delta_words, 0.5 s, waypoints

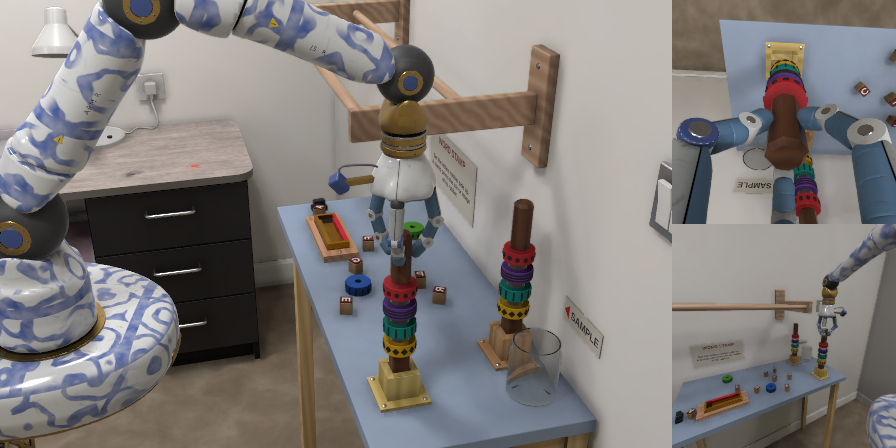R 84 547 970, 1 100 0, 24 0 97, 23, tips 0 -18 146, 18 10 146, -17 9 146. Base. Camera 799, -1 46 89, 100 1 0

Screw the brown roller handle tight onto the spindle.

R up 1 tipaway 1 cw 63 close 15t500516492i479488487m520490488 B500500500
